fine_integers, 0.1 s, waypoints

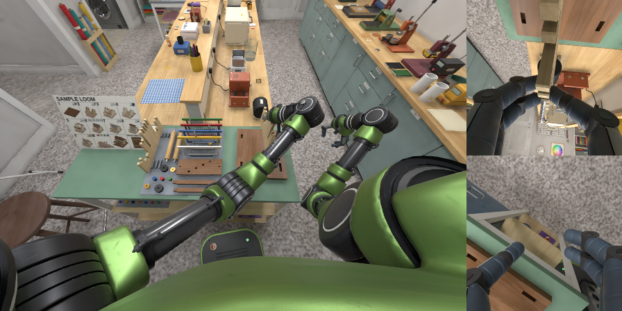R 477 -555 175, 14 -11 -98, -86 -50 -6, 46, tips 0 -32 146, 12 31 147, -12 31 147. L 581 -283 258, 62 -18 -76, 24 97 -4, 4, tips 0 11 143, 12 -10 146, -12 -10 146. Base. Camera 102 -16 779, 51 -9 -85, -17 -99 0
47748,-55501,17483,26848,-15540,2704,4646,0,-3241,14564,1152,3116,14663,-1152,3115,14663,58059,-28336,25826,2723,24269,-1529,377,0,1078,14336,1151,-1019,14580,-1152,-999,14573,0,0,0

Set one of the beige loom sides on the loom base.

47742,-55458,17506,26904,-15479,2644,4655,0,-3247,14559,1151,3126,14657,-1152,3125,14657,54772,-35629,21202,2836,24285,-1678,0,0,-1524,12837,1152,1478,13182,-1151,1301,13399,65,-94,6
